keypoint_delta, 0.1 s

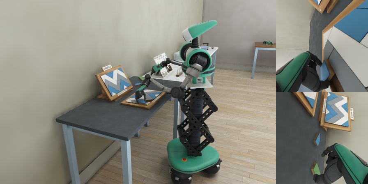R 163 659 2335, -30 76 57, -89 0 -46, 39, tips 15 9 124, 15 84 126, 7 43 74, -10 40 66, -21 39 59. L 9 730 1738, 18 81 -56, 95 0 30, 29, tips 15 -16 124, 15 -74 126, 6 -45 62, -10 -43 56, -22 -41 51. Base. Camera 773, -1 35 94, 100 3 0

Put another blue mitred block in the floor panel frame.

R500500500504500502496500498t500500500i499500500m500500500r500500500l500500500 L500501500488500497514500505t500498500i500502500m500500500r500501500l500500500 B500500500
